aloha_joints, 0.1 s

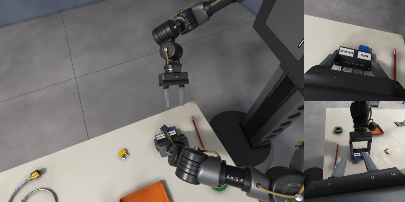R joints 53 13 -50 92 -66 -15 -143, 532 77 144, 10 79 -60, 95 10 28, 50. L joints 56 35 -65 75 -60 6 -144, 585 162 18, 9 -66 -74, -99 -14 0, 90. Torso joints 798. Camera 657 482 787, -5 -56 -83, -98 17 -6
[0.981, 0.608, -1.130, 1.307, -1.054, 0.109, -2.514, 0.82, 0.926, 0.235, -0.874, 1.610, -1.157, -0.258, -2.498, 0.45, 0.798]

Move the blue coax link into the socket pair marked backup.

[0.987, 0.623, -1.120, 1.343, -1.058, 0.103, -2.499, 0.73, 0.926, 0.236, -0.874, 1.613, -1.157, -0.259, -2.497, 0.45, 0.798]
